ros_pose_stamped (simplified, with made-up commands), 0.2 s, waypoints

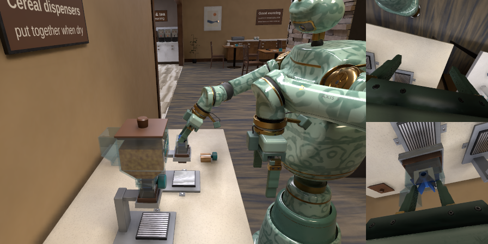R 548 4 958, 56 0 -83, 0 100 0, 42. L 325 391 1038, 0 0 -100, 0 100 0, 110. Base. Camera 484 886 1375, 6 -93 -37, -100 -5 -3
right_pose: {position: {x: 0.5475, y: 0.0036, z: 0.9580}, orientation: {x: -0.001, y: 0.956, z: -0.002, w: 0.295}}
right_gripper: {position: 0.0421}
left_pose: {position: {x: 0.3246, y: 0.3907, z: 1.0382}, orientation: {x: 0.000, y: -1.000, z: 0.000, w: 0.002}}
left_gripper: {position: 0.1100}
base: {forward: 0.0000, left: 0.0000, turn_left: 0.000}

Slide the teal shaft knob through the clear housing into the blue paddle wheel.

right_pose: {position: {x: 0.5472, y: 0.0037, z: 0.9586}, orientation: {x: -0.001, y: 0.955, z: -0.001, w: 0.295}}
left_pose: {position: {x: 0.3245, y: 0.3907, z: 1.0384}, orientation: {x: 0.000, y: -1.000, z: 0.000, w: 0.002}}
base: {forward: 0.0002, left: 0.0000, turn_left: 0.000}
